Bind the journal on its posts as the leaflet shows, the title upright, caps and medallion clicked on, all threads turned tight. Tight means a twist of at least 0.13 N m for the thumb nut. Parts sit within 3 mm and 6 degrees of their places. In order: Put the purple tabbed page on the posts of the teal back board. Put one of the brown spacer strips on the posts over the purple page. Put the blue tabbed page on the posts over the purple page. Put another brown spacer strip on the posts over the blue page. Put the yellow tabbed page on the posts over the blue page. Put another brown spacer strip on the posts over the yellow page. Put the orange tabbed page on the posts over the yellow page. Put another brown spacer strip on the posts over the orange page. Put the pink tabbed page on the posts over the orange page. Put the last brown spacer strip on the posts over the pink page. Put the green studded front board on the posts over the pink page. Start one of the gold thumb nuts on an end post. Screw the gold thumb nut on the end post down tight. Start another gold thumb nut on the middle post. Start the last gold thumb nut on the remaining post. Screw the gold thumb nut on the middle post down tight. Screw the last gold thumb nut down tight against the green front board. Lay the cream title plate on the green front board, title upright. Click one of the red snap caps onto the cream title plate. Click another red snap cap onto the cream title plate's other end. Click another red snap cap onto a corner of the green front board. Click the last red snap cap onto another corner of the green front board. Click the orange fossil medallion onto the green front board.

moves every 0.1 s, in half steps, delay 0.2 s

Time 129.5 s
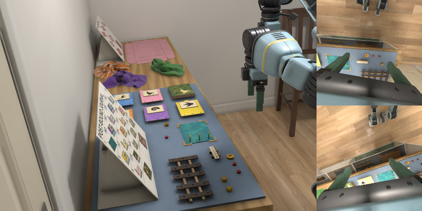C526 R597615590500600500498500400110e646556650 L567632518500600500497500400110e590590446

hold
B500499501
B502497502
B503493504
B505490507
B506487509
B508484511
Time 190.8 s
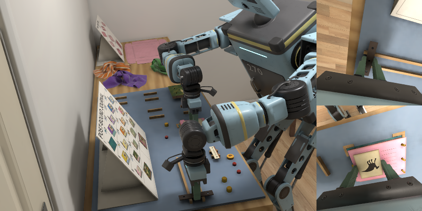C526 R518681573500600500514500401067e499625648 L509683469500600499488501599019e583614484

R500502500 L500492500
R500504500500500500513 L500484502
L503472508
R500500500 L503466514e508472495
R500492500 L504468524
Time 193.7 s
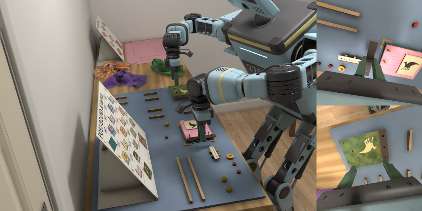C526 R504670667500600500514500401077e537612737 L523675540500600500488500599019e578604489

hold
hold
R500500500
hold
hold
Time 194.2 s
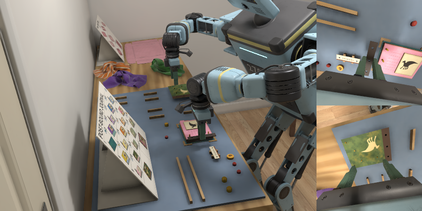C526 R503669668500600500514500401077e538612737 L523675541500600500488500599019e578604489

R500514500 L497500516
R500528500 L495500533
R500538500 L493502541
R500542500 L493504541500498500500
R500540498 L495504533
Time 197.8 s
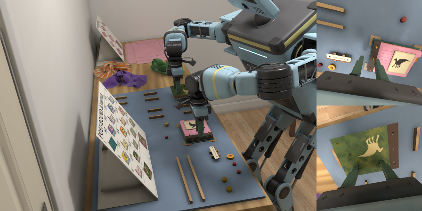C526 R505675647500600500514500401063e519616723 L522675547500600500490500600032e575603492

R508500411 L522500402500506500500e564498452
R508500411 L522500402500508500500e563498458
R508498411 L522500402500508500500e559498465
R511500413 L522502402500506498500
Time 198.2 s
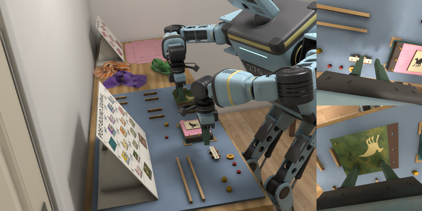C526 R508675625500600500514500401063e504619699 L527674525500600500497500600032e590603480

R511500413 L522502402500506498500
R508500411 L520500402500508500500
R508500411498498500500 L520500402500508500500
R511500413e490498412 L522500404500506500500
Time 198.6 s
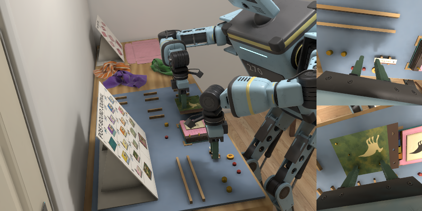C526 R510675605500600501514501401063e498621679 L531674504500600500502500600032e603604474

R509498421 L521500414498506500500
R508498431 L518498424498508500500
R505500445 L511498441500508500500
R505500459 L508500455500506500500e512496497
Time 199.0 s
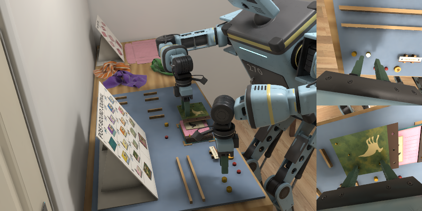C526 R512675587500600500515500401063e497621661 L535674484500600500508500600032e611606471

R502500474 L506500471498504500500
R501500486500498500500 L505500484498504500500
R499500494 L503500492
R500500498500500500500
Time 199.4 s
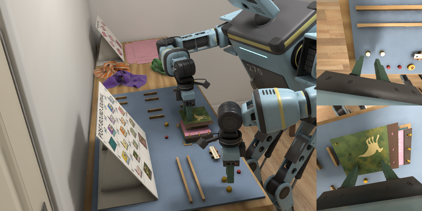C526 R513675579500600500515500401063e497621655 L537674476500600500512500599032e613606470

hold
hold
hold
R499500484 L496512502
R497500466 L494524503
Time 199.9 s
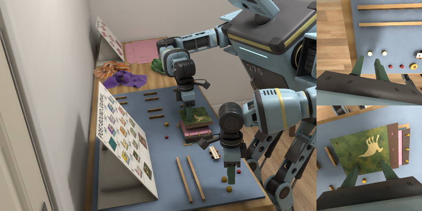C526 R513675579500600500515500401063e497621655 L537674474500600500513500599032e613606470

R494502456 L496532500
R494502456 L496536500
R497504466 L498532500
R498504478 L498526502
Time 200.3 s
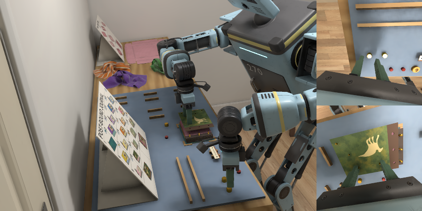C526 R512675571500600500515500401063e499622646 L536679475500600500513500599032e611608471

R497506488500502500500 L498518502
R499506494 L500512500
R500508500 L500506498
R500508500 L500502500500500500477
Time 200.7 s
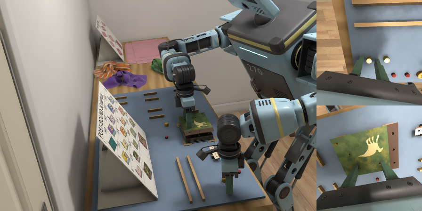C526 R511676567500600500514500401063e500622643 L536685475500600500513500599032e611610471

R500510500
R500510500 L500500500
R500512500
R500512500
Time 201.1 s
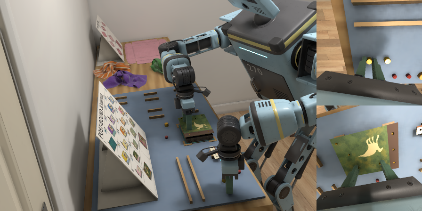C526 R511678567500600500514500401063e500624643 L536685475500600500513500599017e610610471

hold
hold
R498504500 L500494500
L500484500500496500500
